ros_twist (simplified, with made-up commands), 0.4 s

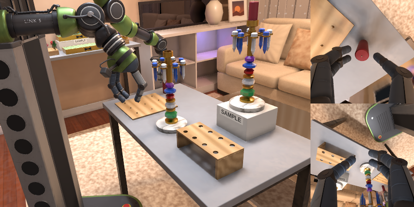R 282 -180 269, 7 16 -99, -91 42 0, 27, tips 0 -23 146, 12 21 147, -12 21 146. L 394 573 80, -3 -5 -100, 42 91 -6, 47, tips 0 33 145, 12 -32 147, -12 -32 147. Base. Camera 379 -888 538, -3 92 -39, 100 1 -7

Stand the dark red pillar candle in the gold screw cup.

right_twist: {linear: {x: 0.000, y: 0.000, z: 0.000}, angular: {x: 0.00, y: 0.00, z: 0.00}}
right_gripper: {position: 0.027}
right_thumb: {thumb_x: 0.000, thumb_y: 0.000, thumb_z: 0.000}
right_index: {index_x: 0.000, index_y: 0.000, index_z: 0.000}
right_middle: {middle_x: 0.000, middle_y: 0.000, middle_z: 0.000}
left_twist: {linear: {x: -0.001, y: 0.000, z: -0.024}, angular: {x: 0.00, y: 0.00, z: 0.00}}
left_gripper: {position: 0.048}
left_thumb: {thumb_x: 0.000, thumb_y: 0.000, thumb_z: 0.000}
left_index: {index_x: 0.000, index_y: 0.000, index_z: 0.000}
left_middle: {middle_x: 0.000, middle_y: 0.000, middle_z: 0.000}
cmd_vel: {linear: {x: 0.000, y: 0.000}, angular: {z: 0.000}}
